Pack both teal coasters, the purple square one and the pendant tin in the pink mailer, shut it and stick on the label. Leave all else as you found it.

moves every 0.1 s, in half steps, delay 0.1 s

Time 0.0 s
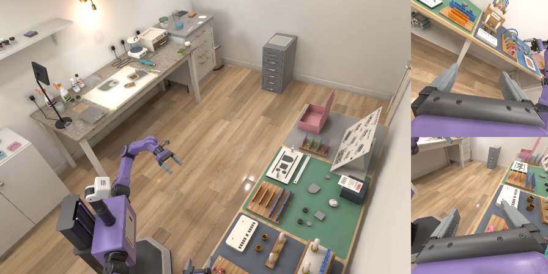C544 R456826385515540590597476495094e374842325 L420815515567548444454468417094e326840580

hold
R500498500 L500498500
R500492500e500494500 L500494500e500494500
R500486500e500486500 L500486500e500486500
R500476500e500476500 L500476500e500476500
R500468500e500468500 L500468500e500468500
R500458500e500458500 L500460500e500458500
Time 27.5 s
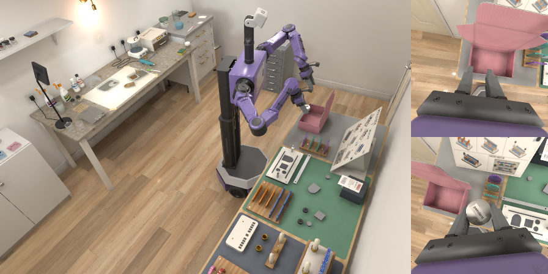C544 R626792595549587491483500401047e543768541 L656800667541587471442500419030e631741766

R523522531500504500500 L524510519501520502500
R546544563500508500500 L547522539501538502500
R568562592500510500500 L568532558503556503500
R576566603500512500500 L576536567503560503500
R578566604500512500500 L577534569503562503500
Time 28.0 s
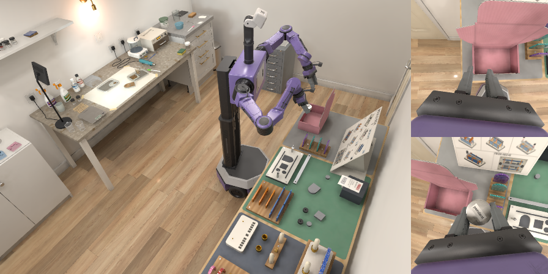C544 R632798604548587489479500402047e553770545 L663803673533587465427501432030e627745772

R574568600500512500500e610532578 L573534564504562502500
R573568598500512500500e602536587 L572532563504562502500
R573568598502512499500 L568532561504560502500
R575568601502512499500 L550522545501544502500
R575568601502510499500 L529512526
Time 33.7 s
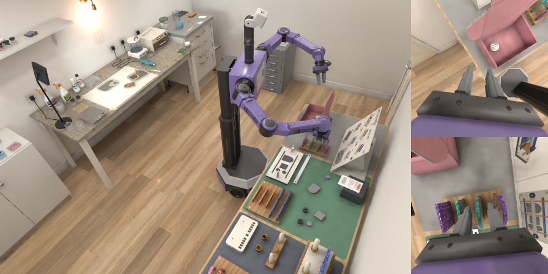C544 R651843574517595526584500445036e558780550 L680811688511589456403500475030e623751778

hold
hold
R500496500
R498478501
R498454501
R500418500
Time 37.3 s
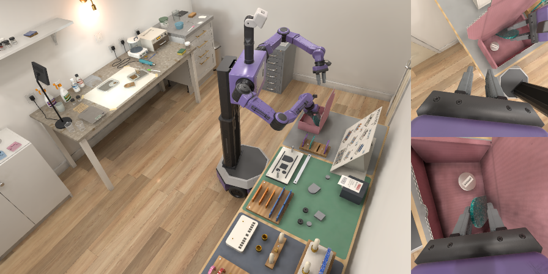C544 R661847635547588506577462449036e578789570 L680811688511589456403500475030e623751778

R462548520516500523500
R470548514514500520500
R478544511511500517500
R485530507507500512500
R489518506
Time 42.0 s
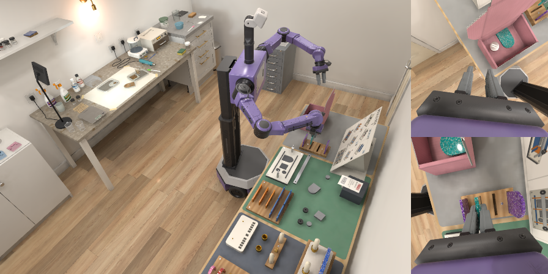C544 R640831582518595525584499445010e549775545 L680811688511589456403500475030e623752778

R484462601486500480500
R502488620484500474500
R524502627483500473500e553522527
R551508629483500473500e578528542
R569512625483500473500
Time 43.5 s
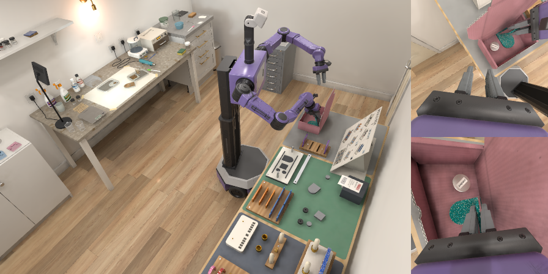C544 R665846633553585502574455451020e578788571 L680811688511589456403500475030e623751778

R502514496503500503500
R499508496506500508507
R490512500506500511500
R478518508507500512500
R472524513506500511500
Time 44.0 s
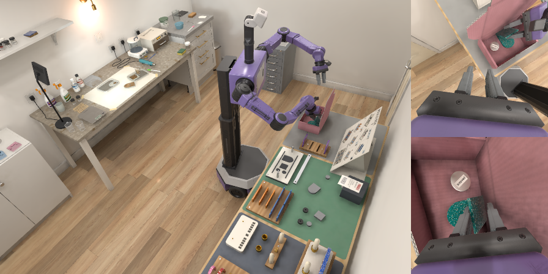C544 R665850632550587504576459450036e578790572 L680811688511589456403500475030e623751778

R470526514508500509500
R476526512508500509500
R482524510506500508500
R485518507
R486510509
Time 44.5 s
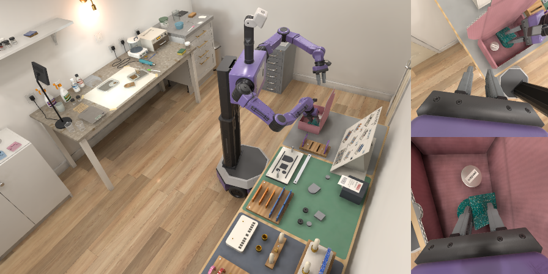C544 R660855634544589508578466448036e577792572 L680811688511589456403500475030e623751778

hold
hold
hold
hold
R498456501
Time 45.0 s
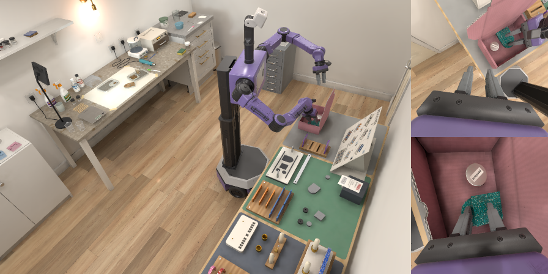C544 R658856635543590509578467448036e577793572 L680811688511589456403500475030e623751778

R497414500e508464481
R490382490501500502500e503452469
R480390475502500506500
R466418445506500511500
R452448416510500515500
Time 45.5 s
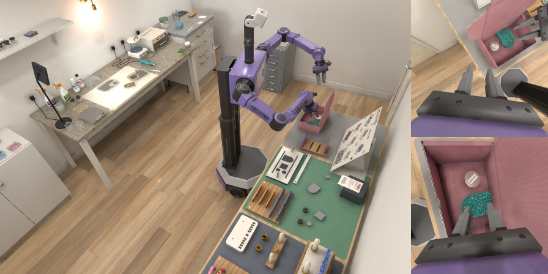C544 R656838633542590510579469447036e576785565 L680811688511589456403500475030e623751778

R440474392512500518500
R434486381514498520500
R430494376512498521500e406482429
R427494376513498523500e402484438
R427496376513500523500
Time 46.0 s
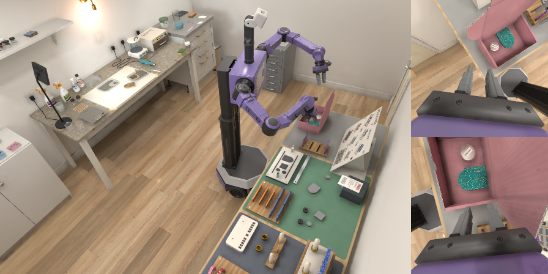C544 R645834612531594517582482446036e563781553 L680811688511589456403500475030e623751778

R430496376515500521500
R439508390512500518500
R448522408510500515500
R465548441506500511500
R482568468
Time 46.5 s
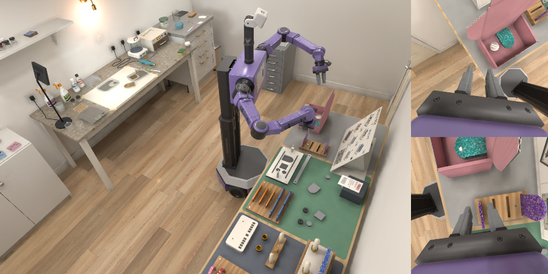C544 R632836590519595525584498445036e545777544 L680811688511589456403500475030e623751778

R493576488
R497568497
R499548498
R500532500
R500516500
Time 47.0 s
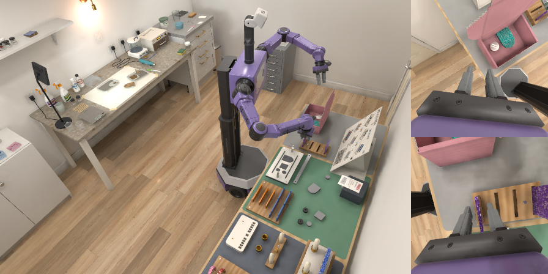C544 R630849587517595526584500445036e543780544 L680811688511589456403500475030e623751778

hold
hold
hold
R500500500500500500464
hold
hold
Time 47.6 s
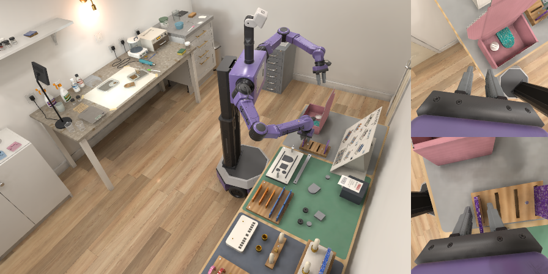C544 R630850587517595526584500445015e544781545 L680811688511589456403500475030e623751778

hold
R500496500
R500480500e497500500
R498454501
R498420501
R500392503
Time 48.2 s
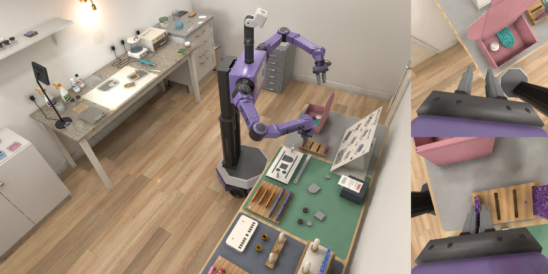C544 R630846587517595526584500445010e543780544 L680811688511589456403500475030e623751778

R509386514497500497500
R518398529495500494500
R536428553491500486500
R549456576488498482500e556504518
R563482596485500476500
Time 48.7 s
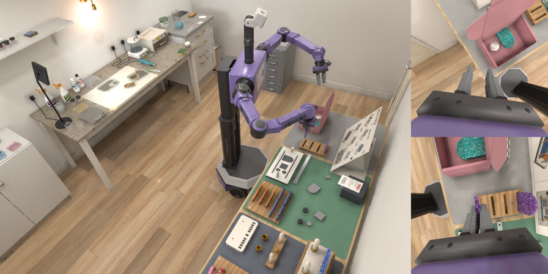C544 R633827592521595523583494445010e547774544 L680811688511589456403500475030e623751778

R570498608483500473500
R574506615482500471500
R575508617480500470500
R574510615480500470500e593522566
R573514611482500471500
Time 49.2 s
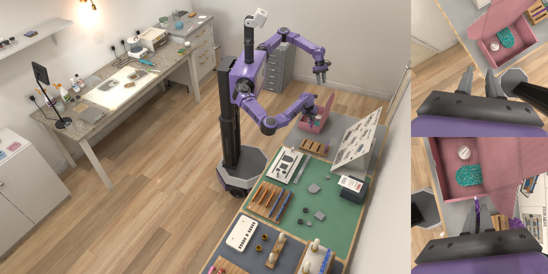C544 R648826614538592511581473447010e566777554 L680811688511589456403500475030e623751778

R568530599484500474500
R564546582488500479500
R556576555492500484500
R548598530
R536598509
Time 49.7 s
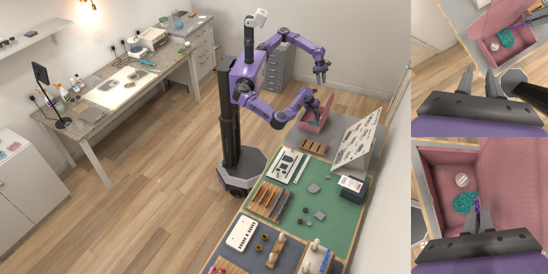C544 R660833631551586503575457451010e577782566 L680811688511589456403500475030e623751778

R526582497500500497510
R515552493500500500508
R506528495500500500509
R502512496503500503500e498512504
R499508498505500506506
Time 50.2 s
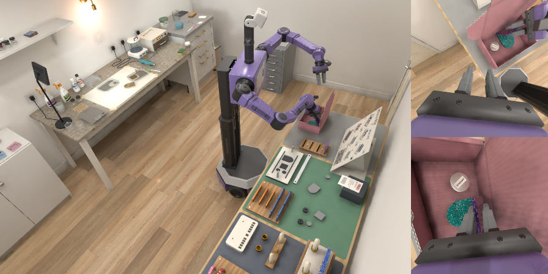C544 R666848632553585502574455451029e579789571 L680811688511589456403500475030e623751778

R490514500506500511500
R479518506507500512500
R473524512507500512500
R472526513509500511500
R476526512508500509500
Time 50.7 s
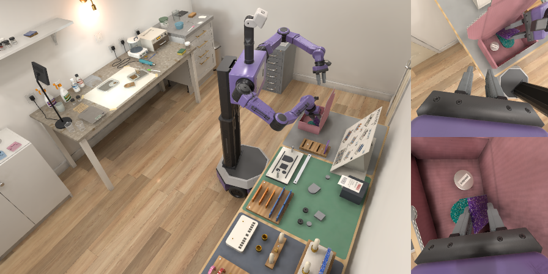C544 R663850633548588505577461449036e578790571 L680811688511589456403500475030e623752778

R480524511506500508500
R484518508
R486510509
R489504506
hold
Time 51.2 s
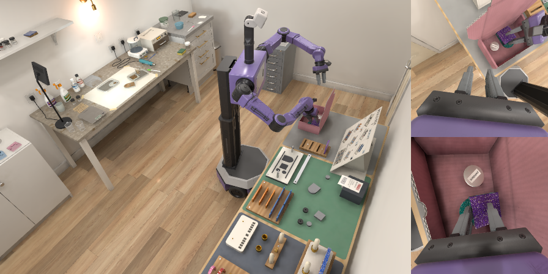C544 R659855635543590509579467448036e577792571 L680811688511589456403500475030e623752778

hold
R500500500
hold
hold
R498458501 L506498485503516500500
R497418500e507464484 L510496471504530499500
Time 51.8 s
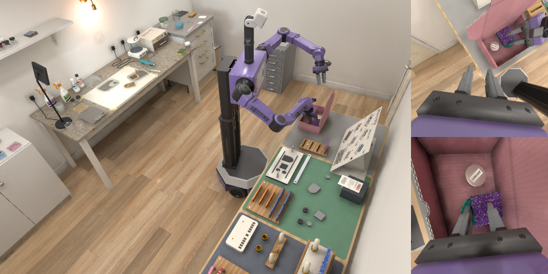C544 R658854635543590509579467448036e577792571 L680811688511589456403500476030e623751778

R494384492501500502500e507448474 L516494456507544499500
R488382479502500506500e499446467 L518492452507546496500
R480390460506500511500 L518492452509548498500
R475398441511500514497 L518492452506548498500
R469406424514500517500 L518492452507548499500
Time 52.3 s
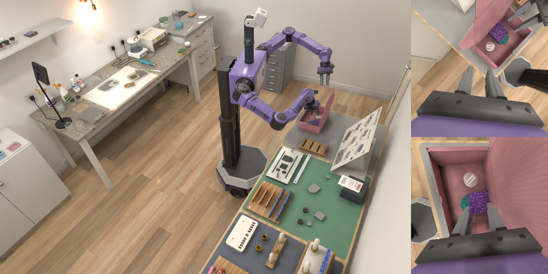C544 R656832631540591511580472447033e576781564 L683809679498591459400501508030e632747766

R466410414516500520500 L518492452506546498500
R467412409516500520500 L520494452507546499500
R469416412516500520497 L524496454506544498500
R479424414516500520500e464468465 L529500456506542498500
R494438420514500520500 L533504455504538499500
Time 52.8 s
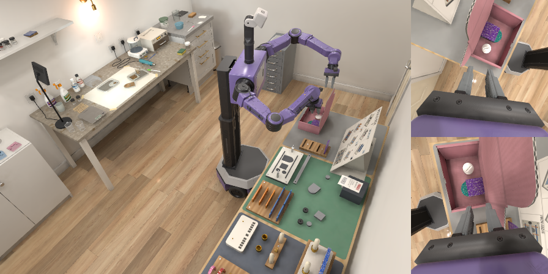C544 R650816615529593521582486445030e568774554 L687808670487593465407501536030e639745753

R518464431514498517500 L540506457504532499500
R540486444510498512500 L542510460504526499500
R542502463508500509500 L533510471502518499500
R532504479 L522508482502510499500
hold
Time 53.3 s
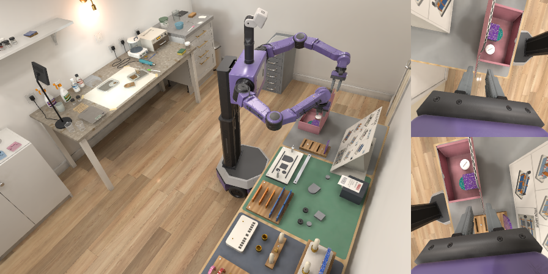C544 R655810602519594529583500445030e568770554 L695810662481594471416500555030e644746734

R504500499
hold
hold
hold
hold
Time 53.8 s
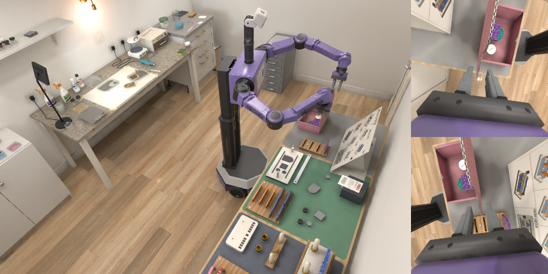C544 R656810602519594528583500444030e569770554 L695810662481594471416500555030e644746734

R502516506 L496516495
R505532509 L492532491
R507544512 L489544486
R509542511500498500500 L491544486
R508532509 L494534489
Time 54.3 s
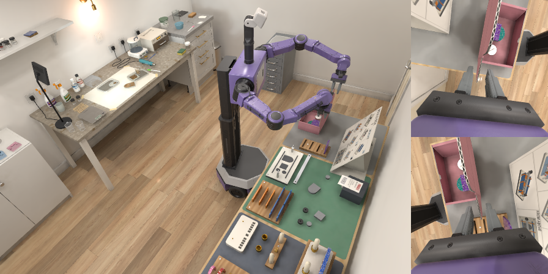C544 R657816604519594528583500445030e570772555 L694816660481594472416500555030e645749733

R505522506500500500470 L495522494500500500470
R501512504
L496504498
hold
R498502501500502500500 L499502498500496500500
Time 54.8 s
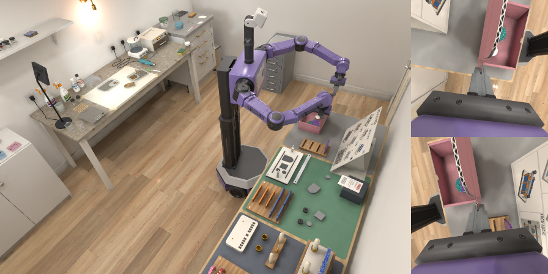C544 R657819605519594528583500445002e570773556 L693818659481594471416500555002e645750732

R497502503500522500500 L496502501500478500500
R494502508500544500500 L491502502500456500500
R490502510500562500500e484518493 L487502503500438500500
R490502513500570500500 L484502503500430500500
R491502515500572500500 L483502501500428500500
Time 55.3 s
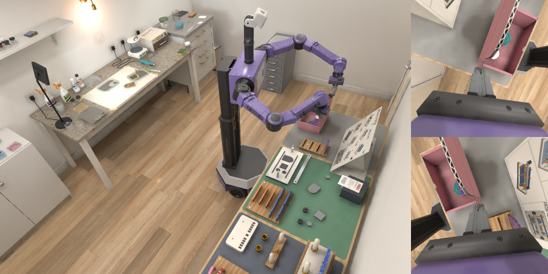C544 R656819606526594522565499424002e568775554 L692818660490594467404501529002e644749740

R491502515500572500500 L483502501500428500500
R493502516500572497500 L480502501497428500500
R494502518500572497500 L479502499496428498500
R492504519498572494500 L477504501495428497500
R492504522498572491500e521510519 L476504502493430495500
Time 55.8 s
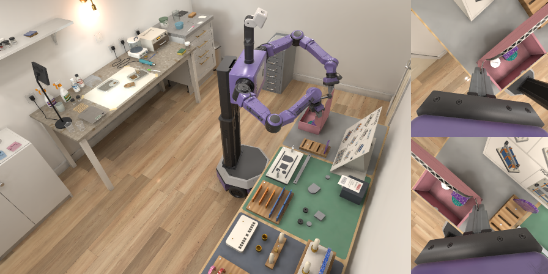C544 R654819609536593506520498402002e568777555 L688819660509593465402502479002e641746749

R491506523497570487500e522510521 L473506502489432493500
R489506524497570484500e525512524 L473508502487432490500
R486510527496568480500e526510525 L470510504483432488500
R484512528495566475500 L468514505479434486500
R481516531493560467500 L466518509473440483500
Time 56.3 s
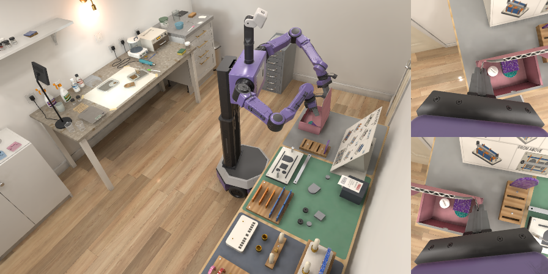C544 R652820614545588483472496404002e573779559 L683820660534588466423505436002e638743754

R477520532491554461500 L463522512468446477500
R471528531486544455500 L461530516465456469500
R467534532481534448500 L460536520460466463500
R464542529474520443500 L459544523459478456500
R463548528469510443500 L462548526459488450500
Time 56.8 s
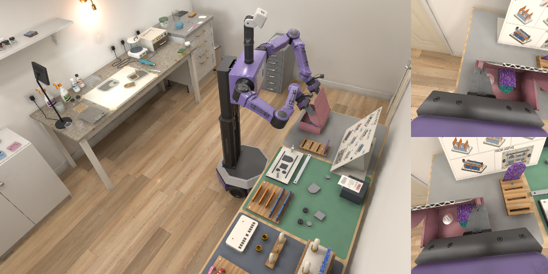C544 R646825620562566458444501417002e579779566 L675825663563566459446500416002e636752761

R465552523466504443500 L465554523461494449500
R468554521466502445500e553500581 L471554521463498448500
R473552517468500448500e552502589 L476554517466500453500e497590490
R479548512470500454500e548502593 L479548515472500456500
R485534507479500468500e534502573 L485534510480500470500
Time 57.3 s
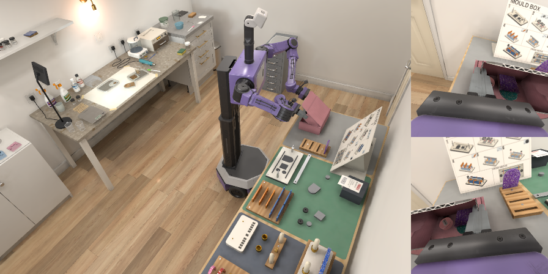C544 R640835624580527446443503418002e589779581 L669835667581526448447497416002e635770762

R493520504486500480500 L491520505489500483500
R496508501 L496510501
hold
hold
hold
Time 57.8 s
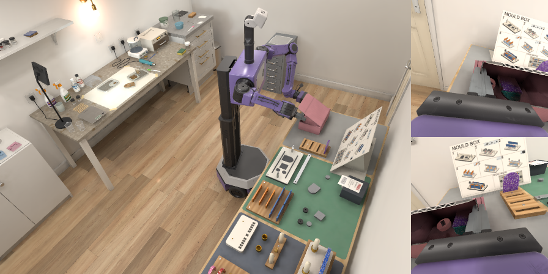C544 R639838625582518445444502417002e592779587 L668838668583516446446497416002e635775760

R500500500500500497518
hold
hold
R500500500500500500500
R495498504
R471492524503500503500
